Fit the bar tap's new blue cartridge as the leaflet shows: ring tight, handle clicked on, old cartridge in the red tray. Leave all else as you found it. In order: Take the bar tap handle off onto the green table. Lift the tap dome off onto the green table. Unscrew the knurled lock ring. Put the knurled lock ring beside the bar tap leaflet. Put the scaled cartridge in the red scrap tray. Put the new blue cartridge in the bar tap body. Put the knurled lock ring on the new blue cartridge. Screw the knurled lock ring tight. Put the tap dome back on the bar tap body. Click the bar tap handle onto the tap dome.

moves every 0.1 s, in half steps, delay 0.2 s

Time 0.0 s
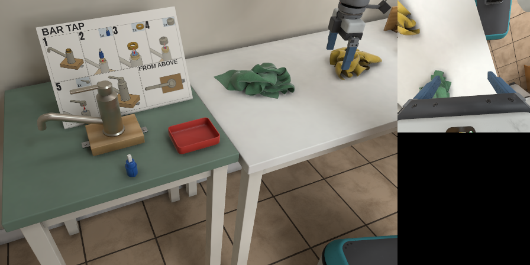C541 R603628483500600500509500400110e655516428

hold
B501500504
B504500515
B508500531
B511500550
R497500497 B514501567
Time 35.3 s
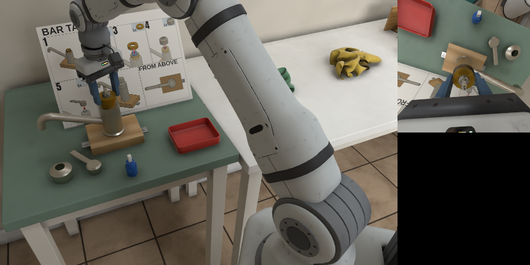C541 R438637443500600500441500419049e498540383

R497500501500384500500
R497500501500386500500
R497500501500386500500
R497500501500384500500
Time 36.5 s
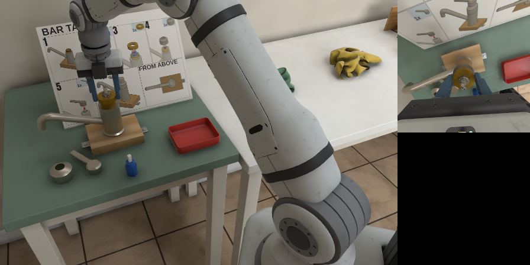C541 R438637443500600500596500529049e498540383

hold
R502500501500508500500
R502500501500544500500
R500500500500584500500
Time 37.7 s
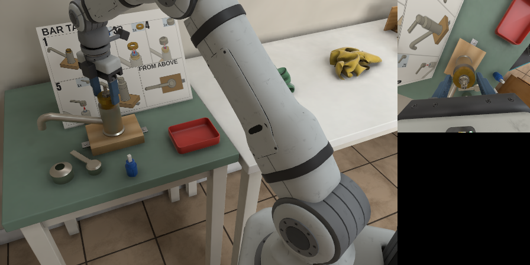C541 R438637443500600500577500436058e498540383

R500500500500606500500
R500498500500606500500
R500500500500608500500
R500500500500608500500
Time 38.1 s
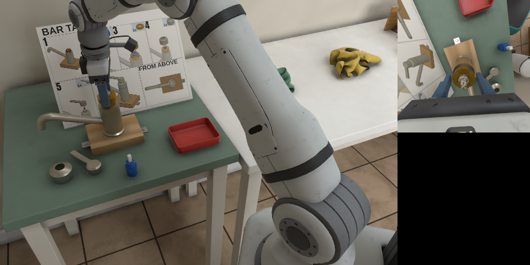C541 R438637443500600500508500400058e498540383

R500500500499606502500
R502500501499606502500
R503500499500608500500
R501500498500608500500
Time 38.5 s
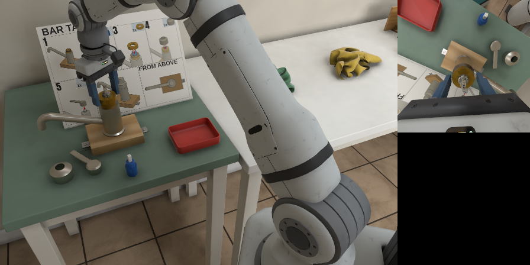C541 R438637443500600500435500424058e498540383

R498498499500606500500
R500498500500606500500
R500500500500608500500
R500500500500608500500
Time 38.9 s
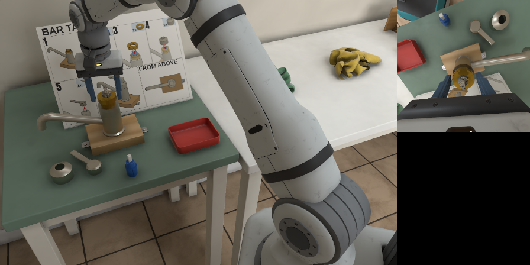C541 R438637443500600500400500492058e498540383

R500500500500608500500
R500500500500600500478
R500500500500562500500
R500498500500524500500
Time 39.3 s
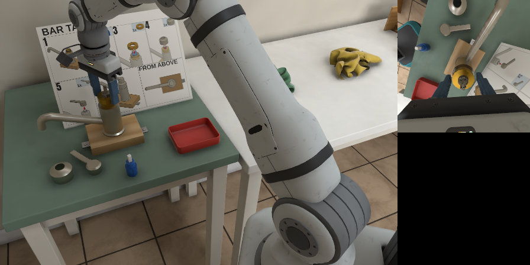C541 R438637443501600500424500565058e498540383

hold
hold
hold
R499498502502454501500
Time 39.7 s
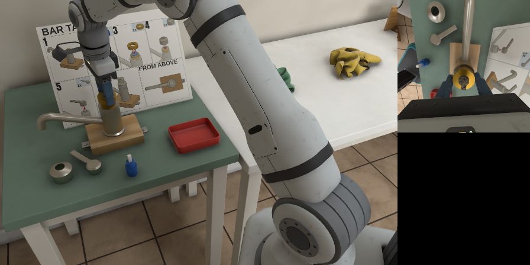C541 R438637443501600500446500584049e498540383

R499498502502412501500
R499498502500394500500
R499498502500392500500
R499498502499390502500
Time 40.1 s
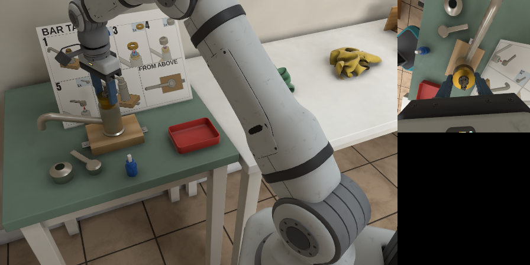C541 R438637443501600500417501556049e498540383

R499498502499390502500
R499496502502390501500
R498496503502392501500
R498496503502392501500
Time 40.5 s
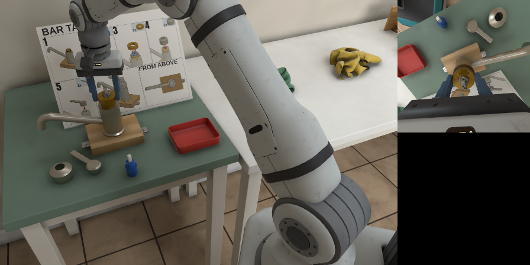C541 R438637443501600500402500481049e498540383

R496496502502392501500
R497496501502390501500
R497496501500390500500
R497494501500390500500
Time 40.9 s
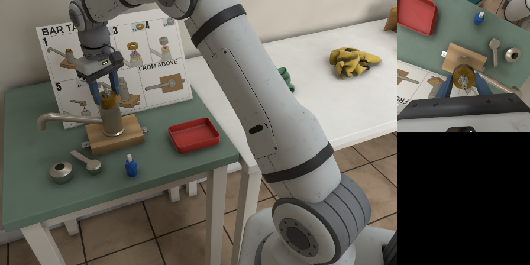C541 R438637443501600500444500417049e498540383

R497494501499392502500
R497494501499392502500
R497494501499390502500
R497494501499390502500
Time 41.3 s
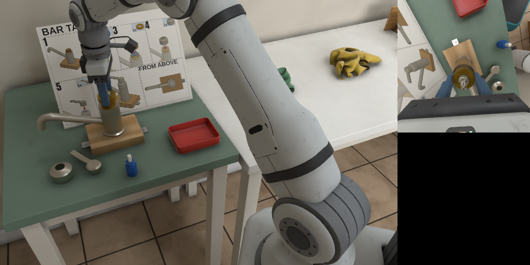C541 R438637443501600500519500402049e498540383

R497494501499392502500
R497494501500392500500
R498492499500390500500
R498492499500390500500
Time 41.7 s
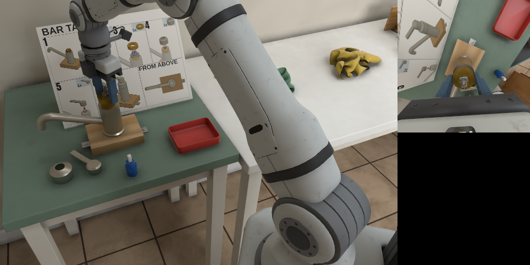C541 R438637443500600500583500445049e498540383

R498492499500392500500
R498490499500392500500
R498494499500400500500
R500500500500438500500
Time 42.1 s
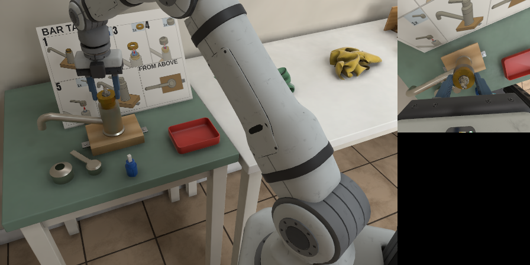C541 R438636443500600500598500521049e498540382

R500500500500476500500
hold
hold
R501480498
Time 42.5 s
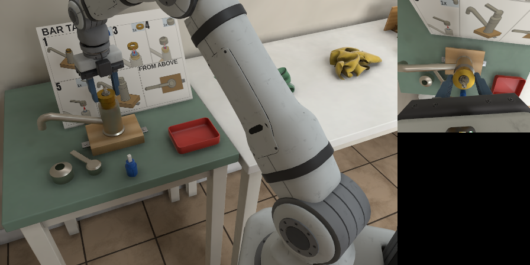C541 R438635443500600500583500556049e498540382

R501460498
R501448498
R503454502
R512464511500502500500
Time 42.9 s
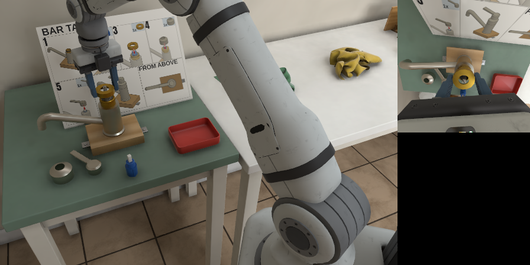C541 R438630443500600501583500556049e499538381

R528474519500508500500
R550486536500524500500
R570500550498538499500
R578526555498550499500
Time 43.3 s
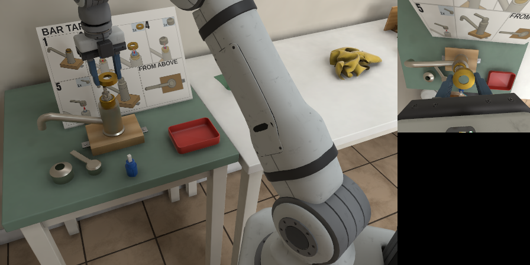C541 R442623446500600501585500552049e502536380

R575550553500556500500
R564572545502558501500
R554586539501560498500
R540596530501560498500
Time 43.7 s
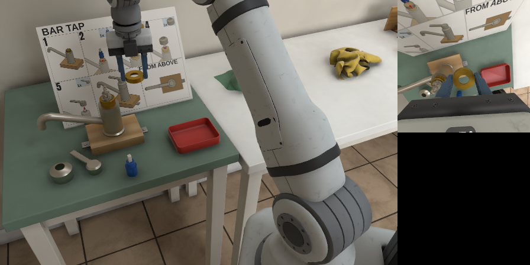C541 R458630457500600500598500517049e508537386

R532604521500558500500
R522606515500556500500
R515602510500552500500
R507588504502536501500
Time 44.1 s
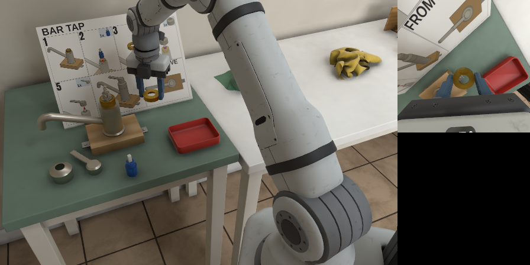C541 R466651463500600500597500474049e508543395

R503568502502518501500
R502546501
R500530500500502500517
R501514498
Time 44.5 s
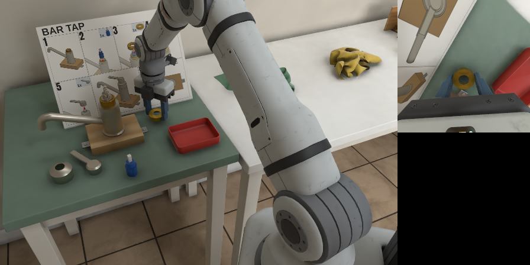C541 R467669464500600500588500453049e506552401

hold
hold
hold
hold
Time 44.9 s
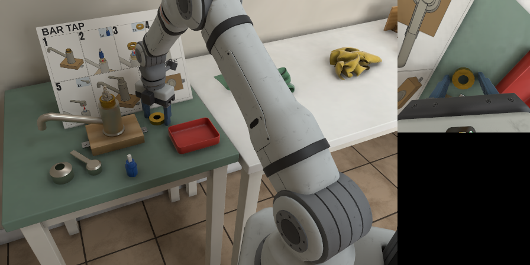C541 R467672464500600500588500452066e505554402

R500478500
R500454500500504500460
R498432499500522500500
R495422497500542500500
R493424496500558500500
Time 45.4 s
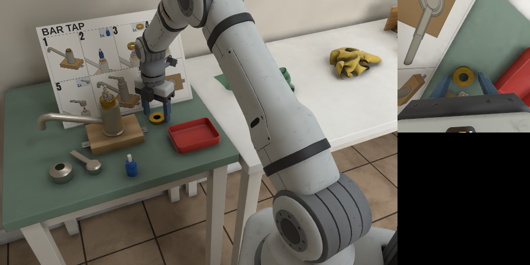C541 R467667464500600500587500452066e506552401

R492430494500566500500
R490436493500570500500
R487438491498570499500
R483438489498570499500
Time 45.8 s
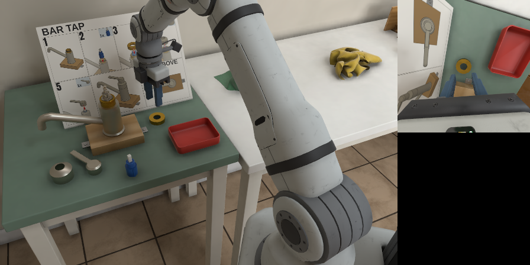C541 R466652463500600501563501422032e508544396

R482440488500570500500
R480442484500570500500
R475444480500568500500
R470448477499568502500
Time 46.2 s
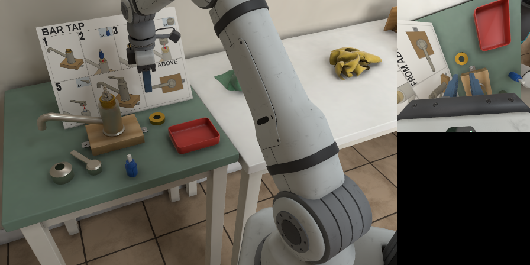C541 R463639461500600500516500401026e509539391

R465452477499570502500
R460456473500570500500
R456464468498570499500
R453474466500570500500
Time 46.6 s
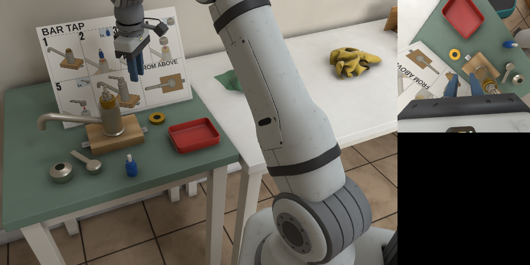C541 R457627456500600501465500406026e508536386

R451484465500568500500
R446500461499564502500
R446514461499558502500
R460530473500538500500
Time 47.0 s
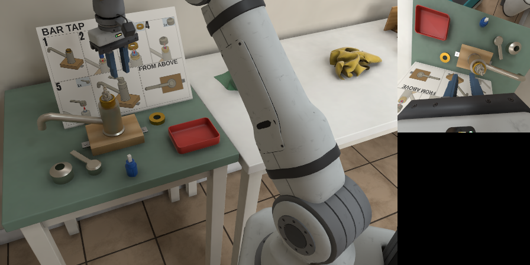C541 R447621449501600501424501435026e505535382

R477540484500518500500
R492542494
R498532499499500502474
R501518498
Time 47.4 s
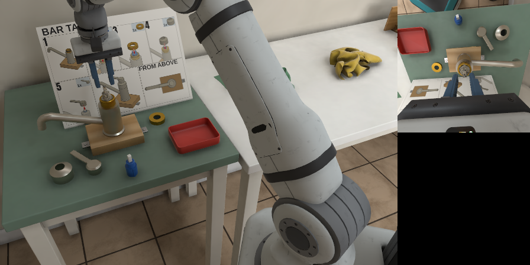C541 R438627443501600500408501460026e500538381

R501506498500500500500
hold
R500498500
hold
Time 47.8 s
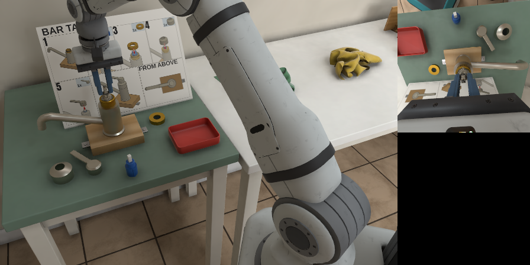C541 R438631443500600500408500460012e499539381

hold
hold
R500480500
R500460500
R500452500
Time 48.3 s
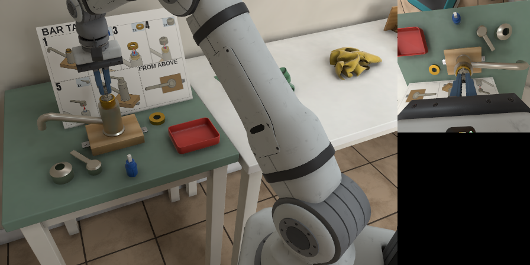C541 R438631443500600500408500460008e499539381

R506460499
R524470500
R547478498
R575486500500498500500
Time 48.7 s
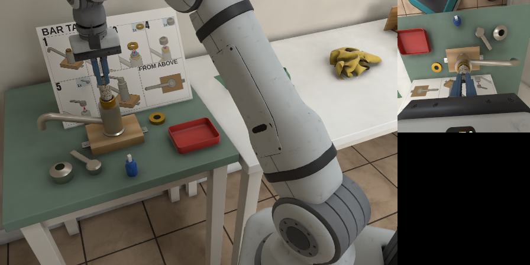C541 R438623443500600500408500460008e501536380

R597496500500496500500
R608512498500496500500
R609526496
R605540498499496497500
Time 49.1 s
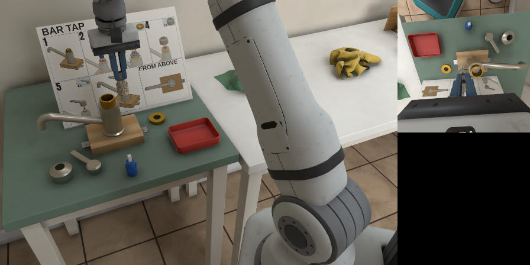C541 R453620443500600500409500459008e510529376

R599550499
R592562499500496500500
R588570499500496500500
R579572498501496498500
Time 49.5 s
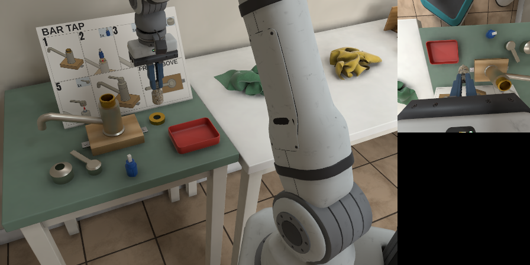C541 R475628442500600500410500457008e520524375

R566568499501496498500
R549554499
R534538499
R517520500
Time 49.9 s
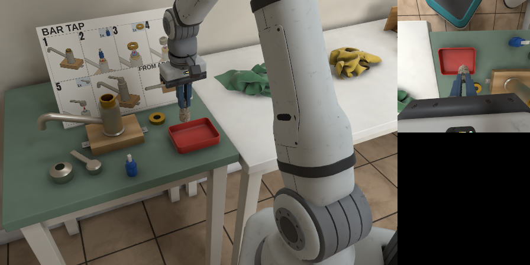C541 R492643442500600500411500454008e524525378

hold
hold
hold
R498514499
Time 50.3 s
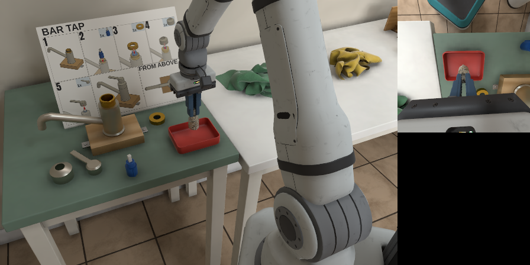C541 R496649442500600500411500454008e525526381

R500532500
R500542500
R500540500
R500530500
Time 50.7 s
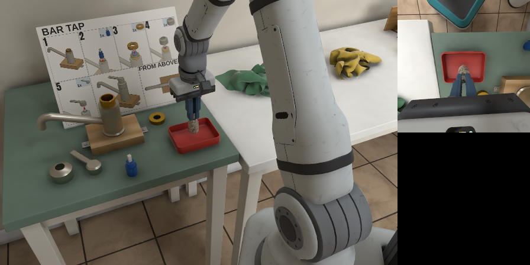C541 R496653442500600500411501454008e524527382

R500522500500500500518
hold
hold
hold
